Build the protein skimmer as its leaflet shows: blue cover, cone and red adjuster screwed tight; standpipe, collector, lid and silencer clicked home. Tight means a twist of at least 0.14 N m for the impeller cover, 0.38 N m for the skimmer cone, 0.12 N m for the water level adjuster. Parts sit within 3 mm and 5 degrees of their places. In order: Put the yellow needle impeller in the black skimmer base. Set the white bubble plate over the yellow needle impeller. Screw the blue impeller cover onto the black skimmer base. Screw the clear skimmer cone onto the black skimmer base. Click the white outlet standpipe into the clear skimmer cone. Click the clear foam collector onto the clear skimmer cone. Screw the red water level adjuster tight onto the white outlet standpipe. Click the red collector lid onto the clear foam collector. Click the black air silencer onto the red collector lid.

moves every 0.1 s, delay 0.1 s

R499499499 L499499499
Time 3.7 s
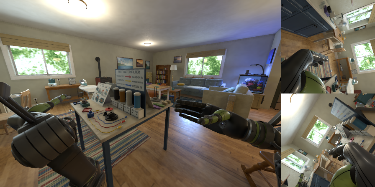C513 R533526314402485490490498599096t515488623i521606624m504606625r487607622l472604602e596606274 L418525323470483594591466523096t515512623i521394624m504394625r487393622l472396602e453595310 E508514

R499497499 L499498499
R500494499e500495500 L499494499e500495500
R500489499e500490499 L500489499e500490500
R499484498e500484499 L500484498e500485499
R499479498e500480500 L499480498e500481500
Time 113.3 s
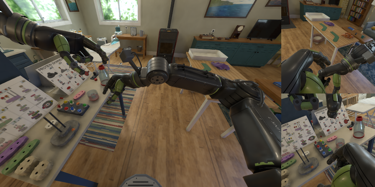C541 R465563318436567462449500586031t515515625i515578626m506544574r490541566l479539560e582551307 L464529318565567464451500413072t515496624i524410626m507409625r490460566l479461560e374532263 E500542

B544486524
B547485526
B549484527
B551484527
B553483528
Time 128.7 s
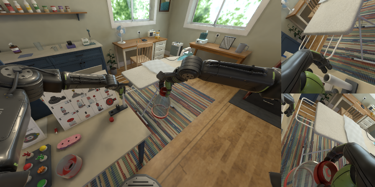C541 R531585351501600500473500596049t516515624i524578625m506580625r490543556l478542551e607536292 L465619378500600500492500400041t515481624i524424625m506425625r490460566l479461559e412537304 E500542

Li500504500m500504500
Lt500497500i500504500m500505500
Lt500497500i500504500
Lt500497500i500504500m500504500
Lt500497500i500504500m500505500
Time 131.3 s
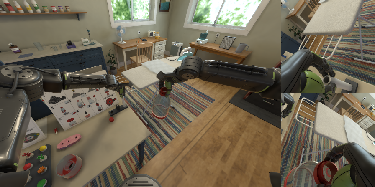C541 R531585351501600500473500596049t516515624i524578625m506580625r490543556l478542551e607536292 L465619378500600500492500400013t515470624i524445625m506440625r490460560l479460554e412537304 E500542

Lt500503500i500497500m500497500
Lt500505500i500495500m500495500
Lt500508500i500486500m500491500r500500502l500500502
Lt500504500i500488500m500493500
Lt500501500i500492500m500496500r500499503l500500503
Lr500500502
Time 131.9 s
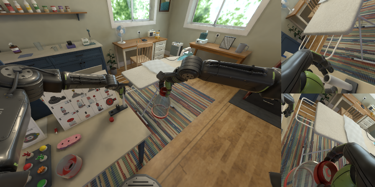C541 R531585351501600500473500596049t516515624i524578625m506580625r490543556l478542551e607536292 L465619378500600500492500400032t515477624i524431625m506430625r490460563l478460557e412537304 E500542

Rt502539488 Lr500500502
Lr500500502l501500501
L498498499
L496498499t500495500i500505500m500505500
Ll500500501
L498499498i500506500
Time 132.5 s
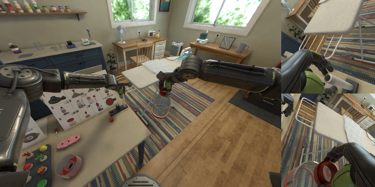C541 R531585351501600500473500596049t515515624i524578625m506580625r490543556l478542551e607536292 L464619378500600500492500400030t515476624i524431626m506431625r490460566l479460559e411537304 E500542

Lt500496500i500506500m500505500
Lt500496500i500506500m500505500
L500499499t500496500i500506500
Lt500501500i499501500m500505500
Lm500505500
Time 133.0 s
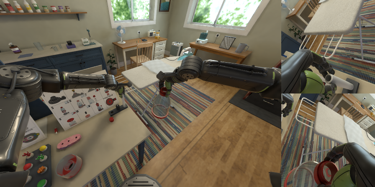C541 R531585351501600500473500596049t515515624i524578625m506580625r490543556l478542551e607536292 L464619378500600500492500400016t515470625i525439626m506439625r490460566l479461560e411537304 E500542

Li499500499
Lt501496499i500504499m500500499
Lt501489498i500506499m500501499r500500498l500500498
Lr500500497
Lt500491498m500502499l501500497
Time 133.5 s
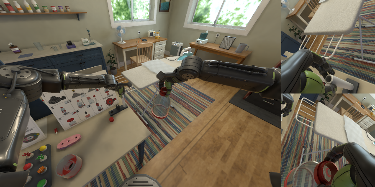C541 R531585351501600500473500596049t515515624i524578625m506580625r490543556l478542551e607536292 L464619378500600500492500400015t515471624i524440626m506442625r490460566l479461559e411537304 E500542

Lt501491498i498507498m500504499r500500497
Lt501490497i498508497m500505498r500500497l501499498
Lt501489497l500500498
Lr500500497l500500498
R500497498 L500497499t502489497l500500498
R500492492500499500500 L500490499r500500497l500499498
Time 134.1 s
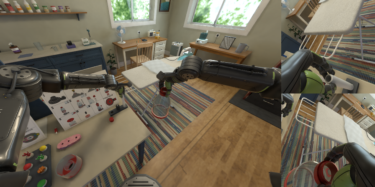C541 R531585351501600500473500596049t515515624i524578625m506580625r490543556l478542551e607536292 L464619378500600500492500400013t514469624i524441626m506442625r490460561l479460555e411537304 E500542

R500484484501497500500 L500480498
R500472473501494500500 L499465497500498500500r499499498l500499498
R499463462500492500500 L497453496500497500500
R500457457500491500500t504539488 L487449492500495500500
R500456456500490500500e511483480 L475451486500492500500r500499499l500499499e483475482
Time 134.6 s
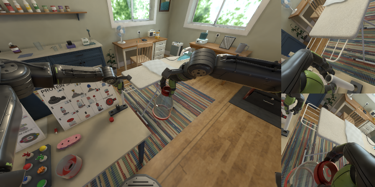C541 R532575341501600501466499594049t515515624i524578625m506580625r490543556l478542551e611532287 L464605377500600500494500400013t515469624i524441626m506443625r490459558l478459552e409531301 E500542

R499457457499490500500 L467454483499490500500t501488496e479476477
R499459459499491500500 L463456482499489500500t502486496i498509497r500499499e478480475
R500469469499493499500 L462458481500490500500t502485496m500505498r500499499e477485474
R500480480499495500500 L462458481500490500500t502485495i498510496m500506497e478487473
R499490490 L463459482499490499500r500499499e481488474
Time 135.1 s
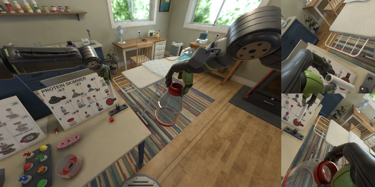C541 R532554320501600501451499587049t516515624i524578625m506580625r490543556l478542551e616525278 L447580370500600501512501401013t515469624i524441626m506442625r490458556l478458551e397519289 E500542

L466463483499491500500
R500498499 L474472487499493500500
L484482491499495500500
L492490496t502487496i498508497m500504498
Lt502489498i498507498m500503499
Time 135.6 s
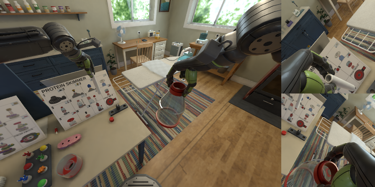C541 R532552318501600500449500586049t516515624i524578625m506580625r490543556l478542551e617524277 L431563362501600500526500404012t515469624i524441625m506443625r490457556l478458551e389515277 E500542

hold
R500498499
Lt501489497i498508497
L500499498 B498502500
B494506501
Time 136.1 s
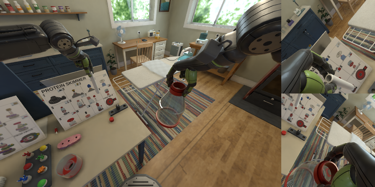C541 R532552318500600500449500586049t516515624i524578625m506580625r490543556l478542551e616524277 L431563362500600500527500404013t515469625i524440626m506442625r490457556l478458551e389515277 E500542

B490510502
B487514503
B483518503
B478522504
B475525504
